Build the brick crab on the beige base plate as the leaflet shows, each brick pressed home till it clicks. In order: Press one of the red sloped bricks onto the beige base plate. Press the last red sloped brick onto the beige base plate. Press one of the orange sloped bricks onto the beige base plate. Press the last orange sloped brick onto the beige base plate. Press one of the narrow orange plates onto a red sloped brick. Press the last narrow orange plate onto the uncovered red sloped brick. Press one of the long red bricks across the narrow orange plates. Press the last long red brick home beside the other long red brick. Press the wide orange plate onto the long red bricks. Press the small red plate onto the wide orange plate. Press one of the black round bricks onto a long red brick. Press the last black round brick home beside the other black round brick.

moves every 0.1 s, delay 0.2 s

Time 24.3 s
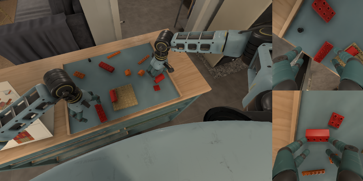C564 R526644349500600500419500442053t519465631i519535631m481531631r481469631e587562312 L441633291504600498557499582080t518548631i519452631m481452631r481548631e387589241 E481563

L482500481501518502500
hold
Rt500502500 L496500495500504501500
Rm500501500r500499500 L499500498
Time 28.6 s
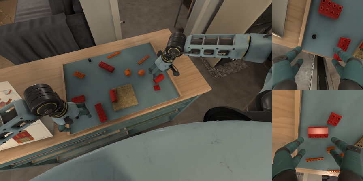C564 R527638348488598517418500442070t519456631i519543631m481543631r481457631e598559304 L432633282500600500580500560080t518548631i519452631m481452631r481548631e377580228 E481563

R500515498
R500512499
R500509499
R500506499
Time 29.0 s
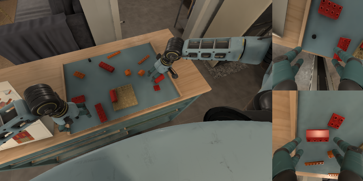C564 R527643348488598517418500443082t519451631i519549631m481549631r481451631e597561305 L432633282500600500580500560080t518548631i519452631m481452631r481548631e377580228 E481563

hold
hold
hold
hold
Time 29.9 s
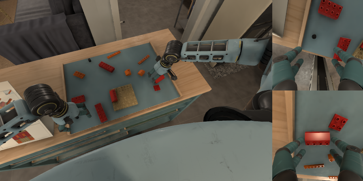C564 R527646348488598517418500442065t519460631i519541632m481540631r481460631e596562305 L432633282500600500580500560080t518548631i519452631m481452631r481548631e377580228 E481563

R500499499t500499500i500501500m500488500r500512500
R500498499m500488500r500512500
R500496499t500501499i500499499m500497499r500503499
R500491499t500514498i500482498m500486496r500514496
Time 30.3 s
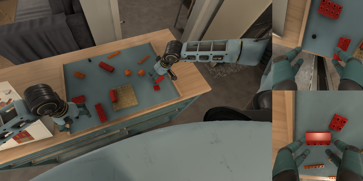C564 R527646348488598517418500442061t519463632i519540632m481528631r481472631e596562305 L432633282500600500580500560080t518548631i519452631m481452631r481548631e377580228 E481563

R499485498500499500500t500525494i500465491m500473488r500527488
R492477494500494500500t500531491i500455484m500464481r500536481
R482472489500487500500t500529491i500455484m500473485r500527485
R469474481500475500500t500531490i500451481m500482489r500518489e492493509
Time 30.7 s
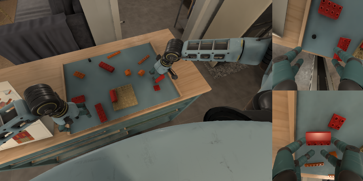C564 R527643347488598517418500442057t519466631i519539631m481509626r481490626e596561305 L432633282500600500580500560080t518548631i519452631m481452631r481548631e377580228 E481563

R459481476500465500500m500483490r500518490e484495515
R454489472500458500500i500452482
R451495471500455500500
R451498470500454500500
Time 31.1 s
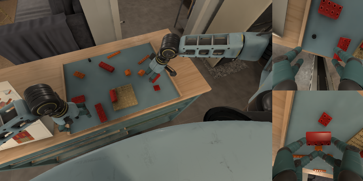C564 R517635342484598513437500422057t519466630i519539631m481505624r481495624e595559307 L432633282500600500580500560080t518548631i519452631m481452631r481548631e377580228 E481563

R451499470499454500500
R451499470499454500500
R451500471499455501500
R455504472500461501500
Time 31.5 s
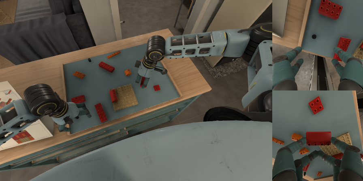C564 R501635333480598503483500401057t519466630i519539631m481506625r481495625e586560313 L432633282500600500580500560080t518548631i519452631m481452631r481548631e377580228 E481563

R461509476500470501500
R474513483500481501500
R486514490
R495510496
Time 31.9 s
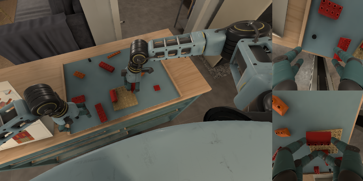C564 R487636324480598494525500403057t519466630i519539631m481506625r481495625e573563319 L432633282500600500580500560080t518548631i519452631m481452631r481548631e378580228 E481563

hold
R501501499501500500500
R501500499
hold
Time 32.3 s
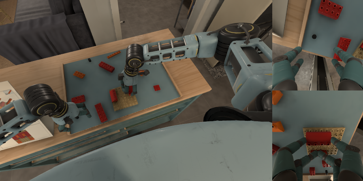C564 R484640323480598493530500405057t519466630i519539631m481506625r481495625e569565320 L432633282500600500580500560080t518548631i519452631m481452631r481548631e378580228 E481563

hold
hold
R502503499499501501500
R503506499
R503509499499501502500
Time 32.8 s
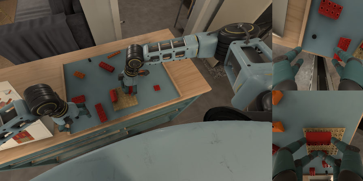C564 R484640323480598494530500405057t519466630i519539631m481506625r481495625e569565320 L432633282500600500580500560080t518548631i519452631m481452631r481548631e378580228 E481563

R502509499e499500500
R501507500e499500500
R501505499500500500500
R501502498
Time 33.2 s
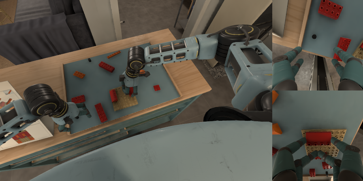C564 R485642323478597493530499404057t519466630i519539631m481506625r481495625e570566319 L432633282500600500580500560080t518548631i519452631m481452631r481548631e378580228 E481563

R502501497
R503500499
R503500501
R501500502
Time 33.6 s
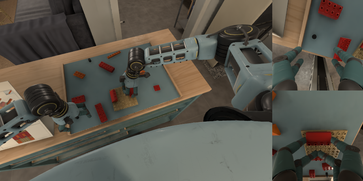C564 R485644322478597493530499404057t519466630i519539631m481506625r481495625e570566319 L432633282500600500580500560080t518548631i519452631m481452631r481548631e378580228 E481563

R498500502
R497500500
R497500498
R499500497
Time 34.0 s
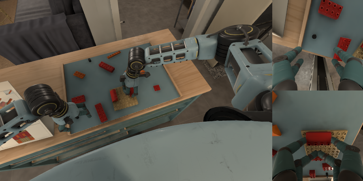C564 R485644323479597493529499404056t519467630i519539631m481506625r481495625e570566319 L432633282500600500580500560080t518548631i519452631m481452631r481548631e378580228 E481563

R501501497
R502505498
R501509499
R501513499
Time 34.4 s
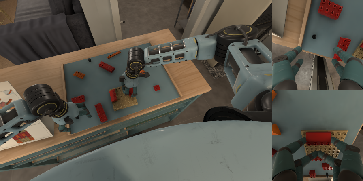C564 R485644323479597493530499404056t519466630i519539631m481506625r481495625e569567319 L432633282500600500580500560080t518548631i519452631m481452631r481548631e378580228 E481563

R501516499
R501516499
R501513499
R501506499
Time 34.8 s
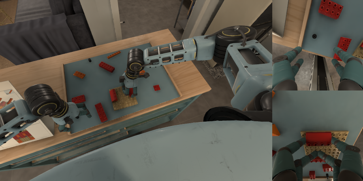C563 R485645324479597493530500404056t518467630i519539631m481506625r481495625e568567320 L432634282500600500580500560080t518548631i519452631m481452631r481548631e377580229 E481563

R502499499
R502498499
R502498499
L501499498500500500500
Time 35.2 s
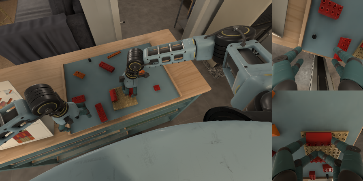C564 R485645323479598493530499404056t518467630i519539631m481506625r481495625e568567320 L432634282500600500580500560080t518548631i519452631m481452631r481548631e378580229 E481563

L501499498
hold
hold
Rt500524494i500462490m500486492r500513492
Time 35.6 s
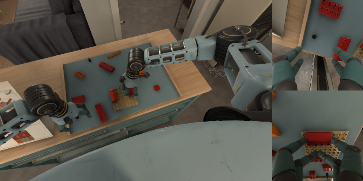C564 R485644323479597493529499404056t519467630i519540631m481506625r481495625e569567319 L432633282500600500580500560080t518548631i519452631m481452631r481548631e377580228 E481563

R501498499t500508499i500487499m500495498r500505498
Rt500499500i500501500m500501500r500499500
Rt500497500i500503500m500503500r500497500
R500498499t500495500i500504500m500505500r500495500
R500496500t500483500i500516500m500531505r500469505
R500492500t500482501i500517500m500535506r500464506
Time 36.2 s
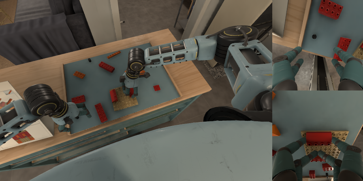C564 R485644323478597493530499404061t519465630i519542631m481508625r481493625e569567319 L432633282500600500580500560080t518548631i519452631m481452631r481548631e378580228 E481563

R500487502t500490501i500510500m500533505r500466505
R498479512501500498500t500500501i500500499m500520501r500479501
R496474525501500495500t500504500i500493500m500510500
R492477545503500491500i500492500m500505500r500495500
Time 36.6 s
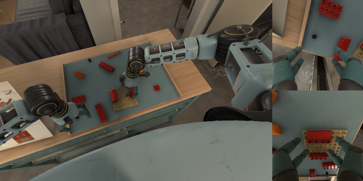C564 R485642323478597493530499404092t519448631i519557631m481537631r481463631e570566319 L432633282500600500580500560080t518548631i519452631m481452631r481548631e378580228 E481563

R489485559504500488500r500497500
R488494563505500487500
R488500558505500487500m500501500
R492506543504500490500
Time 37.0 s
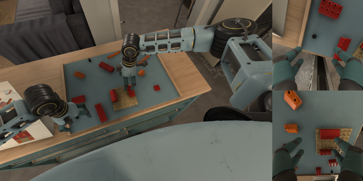C564 R483635335486599495530499404081t519452631i519550631m481547631r481453631e563563322 L432633282500600500580500560080t518548631i519452631m481452631r481548631e377580228 E481563

R495510527503500493500
R499510513
R500506505502500498500
hold
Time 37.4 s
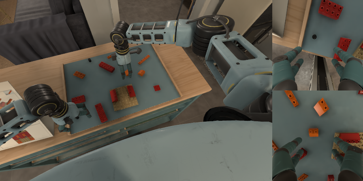C564 R480637351498600498530498405080t519452631i519548631m481547631r481452631e550562323 L432633282500600500580500560080t518548631i519452631m481452631r481548631e378580228 E481563

hold
hold
R501506501t500506500i500494500m500495500r500506500
R502512503501500500500t500512500i500488500m500489500r500512500
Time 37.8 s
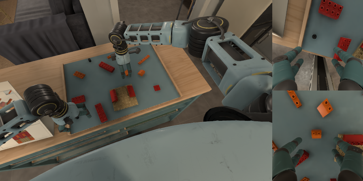C564 R480638352500600499530499404080t519452631i519548631m481548631r481452631e548563323 L432633282500600500580500560080t518548631i519452631m481452631r481548631e378580228 E481563

R502517503t500512500i500488500m500489500
R501517502t500506500i500489500m500489500r500511500
R501515500t500507499i500489499m500489499r500511499
R501512500t500503500i500496500m500496500r500504500
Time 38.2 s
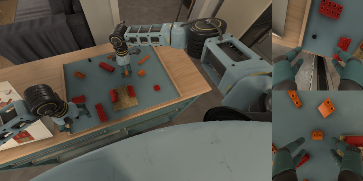C564 R480641353500600500530500404062t519462631i519540631m481540631r481461631e547564323 L432633282500600500580500560080t518548631i519452631m481452631r481548631e378580228 E481563

R501509499t500509499i500488498m500488498r500512498
R501506499t500500501i500501500m500501500r500499500
Rr500498500
hold
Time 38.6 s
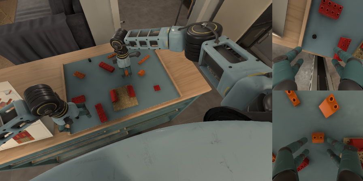C564 R480646354500600500530500405047t519468631i519531631m481531631r481469631e546566322 L432633282500600500580500560080t518548631i519452631m481452631r481548631e378580228 E481563

hold
hold
hold
hold
hold
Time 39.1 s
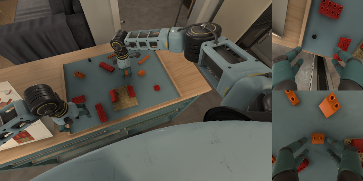C564 R480647354500600500530500404050t519467631i519533631m481533631r481468631e546567322 L432633282500600500580500560080t518548631i519452631m481452631r481548631e378580228 E481563

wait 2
R501500499t500512499i500488500m500488500r500512500
R501501499
Rt500513499i500488500m500488500r500512500
Rt500511500i500489500m500488500r500511500
Rt500506498i500490497m500490497r500510497
R501499499t500516494i500475489m500477490r500523490
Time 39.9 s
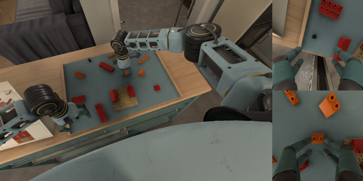C564 R480647354500600500530500404029t519478631i519523631m481522631r481479631e546567322 L432633282500600500580500560080t518548631i519452631m481452631r481548631e378580228 E481563

R501498499t500524487i500462478m500468480r500532480
R501496499t500525488i500462478
R501491499t500528487i500459477m500478486r500522486
R501485498500499501500t500527488
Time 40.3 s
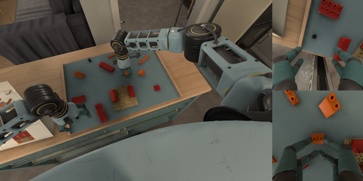C564 R480647354500600500530500405025t519480630i519521631m481505625r481495625e546567322 L432633282500600500580500560080t518548631i519452631m481452631r481548631e378580228 E481563

R500475491500494501500i500459476
R499467480500487500500e510480505
R496467465500475500500e510480505
R495474453500464500500
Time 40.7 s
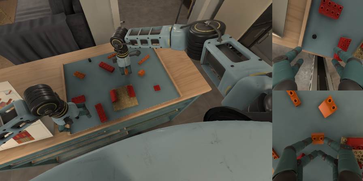C564 R480642352500600500533500405025t519481630i519521631m481505625r481495625e548565322 L432633282500600500580500560080t518548631i519452631m481452631r481548631e378580228 E481563

R494483445500456500500
R494490443500452499500
R493495443500451499500
R493498443499451499500
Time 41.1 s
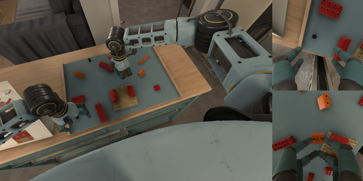C564 R478633338499600501565501424025t519481630i519521631m481505626r481495625e551559324 L432633282500600500580500560080t518548631i519452631m481452631r481548631e378580228 E481563

R493500442499451500500
R493500442499451500500
R493501441500451500500
R493503440500453500500
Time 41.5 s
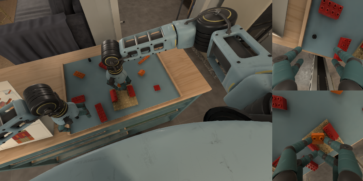C564 R476632320500600501595501469025t519481630i519521631m481505626r481495625e550558324 L432633282500600500580500560080t518548631i519452631m481452631r481548631e378580228 E481563

R494510445499461500500
R495517453499472500500
R497521469499484500500
R499519483
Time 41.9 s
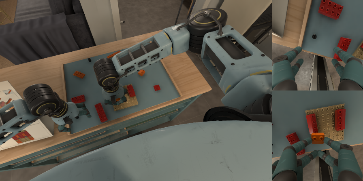C564 R473634302499600501598500519025t519481630i519521631m481505626r481495625e545558324 L432633282500600500580500560080t518548631i519452631m481452631r481548631e378580228 E481563

R501513494500497500500
hold
hold
hold
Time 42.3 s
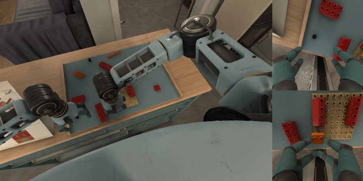C564 R472640296500600500596500529025t519481630i519521631m481505626r481495625e541562323 L432633282500600500580500560080t518548631i519452631m481452631r481548631e378580228 E481563

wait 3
R501503500501501499500
R501506501501501498500
R501509501501501497500
R501510500
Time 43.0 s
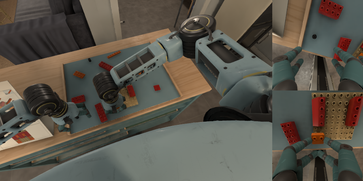C564 R472641296500600501596500528025t519481630i519521631m481505626r481495625e540562322 L432633282500600500580500560080t518548631i519452631m481452631r481548631e378580228 E481563

R501508500
R501505499
R502502498
R502501497
